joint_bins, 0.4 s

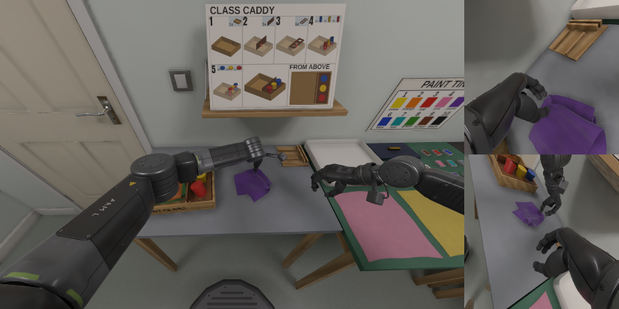R joints 72 83 -84 113 96 -40 -22, 413 -320 122, 3 3 -100, 70 71 5, 25, tips 15 27 125, 24 66 125, 6 67 125, -10 40 66, -21 39 60. L joints 76 -4 -92 56 45 -57 59, 590 -114 52, 0 0 -100, -97 25 0, 22, tips 15 -28 124, 24 -65 126, 6 -65 125, -10 -40 66, -22 -39 60. Torso joints 297. Base. Head 0 42. Camera 94 -3 612, 72 0 -70, 0 -100 0

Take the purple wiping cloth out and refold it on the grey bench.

128 128 128 128 128 128 128 65 128 128 128 128 128 128 128 128 128 128 128 128 128 128 128 133 141 130 160 120 103 154 58 128 128 128 128 128 128 128 128 128 128 128 128 128 128 128 128 128 128 128 128 128
